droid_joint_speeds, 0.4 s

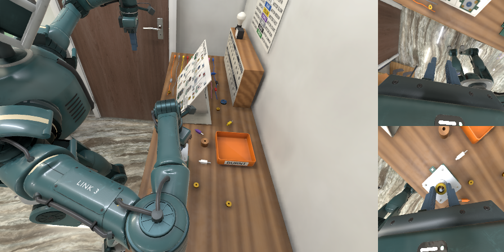R joints 96 51 -100 125 -99 73 40, 403 -145 144, 20 14 -97, 59 -81 0, 26. L joints 122 68 -94 115 -67 108 35, 360 299 324, 1 -1 -100, -27 -96 0, 23. Torso joints 434. Base. Camera 253 -538 687, 30 62 -72, 93 -37 7

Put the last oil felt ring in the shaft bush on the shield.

[-0.05, 0.01, -0.03, 0.00, -0.08, -0.05, 0.01, 0.86, 0.00, 0.00, 0.00, 0.00, 0.00, 0.00, 0.00, 0.79, 0.000, 0.000, 0.000, 0.000]
